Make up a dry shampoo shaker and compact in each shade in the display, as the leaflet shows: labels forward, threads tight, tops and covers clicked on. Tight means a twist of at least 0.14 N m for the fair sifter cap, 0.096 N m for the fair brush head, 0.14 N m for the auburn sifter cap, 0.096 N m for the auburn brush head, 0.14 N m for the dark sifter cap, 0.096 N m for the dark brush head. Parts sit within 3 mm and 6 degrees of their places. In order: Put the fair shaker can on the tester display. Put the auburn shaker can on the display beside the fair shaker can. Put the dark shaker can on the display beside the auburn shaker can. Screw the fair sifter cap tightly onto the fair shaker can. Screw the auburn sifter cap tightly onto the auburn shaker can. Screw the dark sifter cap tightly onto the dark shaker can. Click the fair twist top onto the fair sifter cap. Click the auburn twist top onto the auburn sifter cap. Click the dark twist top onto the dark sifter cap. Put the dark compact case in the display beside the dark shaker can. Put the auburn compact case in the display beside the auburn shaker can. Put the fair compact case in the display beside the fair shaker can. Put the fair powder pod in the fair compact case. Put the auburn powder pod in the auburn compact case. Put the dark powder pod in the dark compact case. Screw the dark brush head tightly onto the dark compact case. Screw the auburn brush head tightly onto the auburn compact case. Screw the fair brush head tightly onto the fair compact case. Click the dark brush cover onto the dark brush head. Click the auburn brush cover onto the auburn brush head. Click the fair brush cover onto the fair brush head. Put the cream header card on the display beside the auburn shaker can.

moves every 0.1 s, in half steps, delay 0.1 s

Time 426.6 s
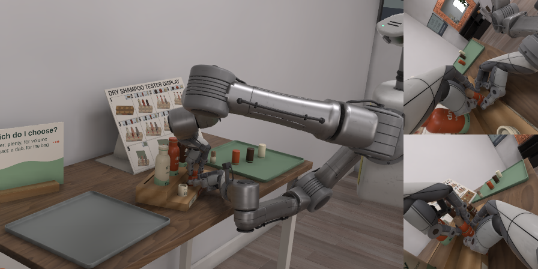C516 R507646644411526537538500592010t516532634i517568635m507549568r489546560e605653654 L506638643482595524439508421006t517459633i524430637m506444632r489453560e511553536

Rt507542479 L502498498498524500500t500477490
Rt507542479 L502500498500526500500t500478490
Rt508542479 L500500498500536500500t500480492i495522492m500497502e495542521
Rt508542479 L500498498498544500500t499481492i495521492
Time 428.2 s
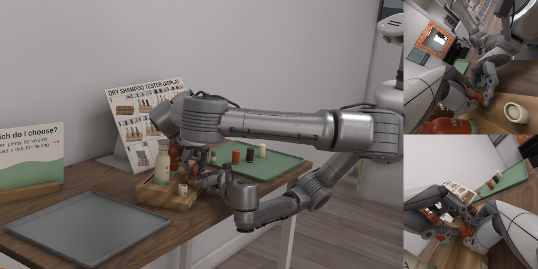C516 R507646644411526537538499592011t515531634i517567634m507549568r489546560e605653654 L506638643494595529412508454010t517461633i526428637m507441633r489453560e510568540

Lt500503500i500497499m500496500
Lt499508501i500495499m500488501r500502504
L502498500498494500500t498509501i500496499m500484501r500501505
L506498501498482500500i500500499m500483502r500501506
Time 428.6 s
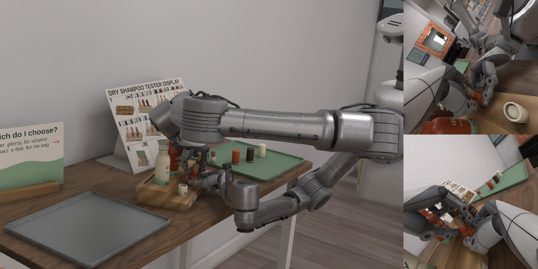C516 R507646644411526537538500592010t515532634i517567634m507549568r489546560e605653654 L505638643494596529412508454017t516464633i526425636m507438633r489454561e510568540

L508496502500472502500i500503500r500501506
L510496502500474502500i500503500m500500501
L506496501502484500500t500501500i500502500m500504500r500502504
Lm500505500
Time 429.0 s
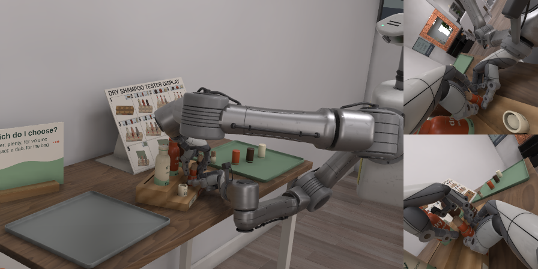C516 R507646644411526537538500593010t516532634i516568635m507549568r489546560e605653655 L506638643489596527420508440031t515471634i526426636m507422635r489455569e510565537

Rt507542479
Rt507542479
Rt507542479
Rt507542479 L504498501t500499500i500503500m500502500
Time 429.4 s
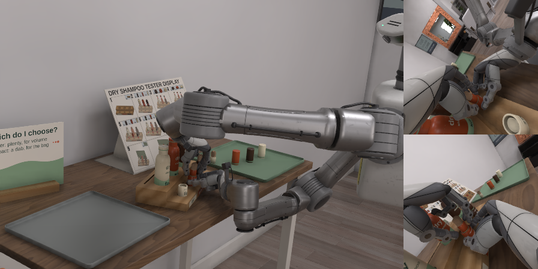C516 R507646644411526537538500593010t516532634i516568635m507549568r489546560e605653655 L506638643489596527422509439028t515471634i526427636m507427635r489457571e510565536

Rt507542479 L505500503t501496500i500506500m500505500
Rt507542479 L507500504t501492500i500509500m500508500e500496508
Rt507542479 Lt502490501i500506500m500507500
Rt507542479 Lt500497501i500506500m500505500
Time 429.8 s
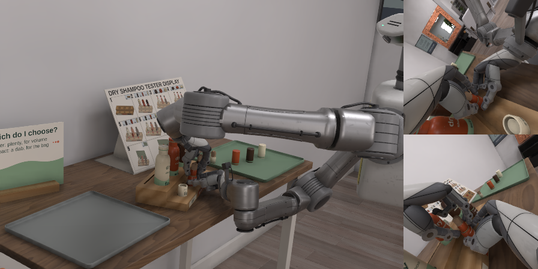C516 R507646644411526537538500593010t516533633i516568635m507549568r489546560e605653655 L507638644489596527422509439020t516468634i526432636m507431635r489457571e510564537

Rt507542479i507464482 Lt500500499i500502499m500501499
Rt507542480 Lt501487494i499508497m500507496r500499499
Rt507542479 Lt503474489i498512495m499512494r500500497
Rt507542480 Lt504467486i497515494m499515493r500500497
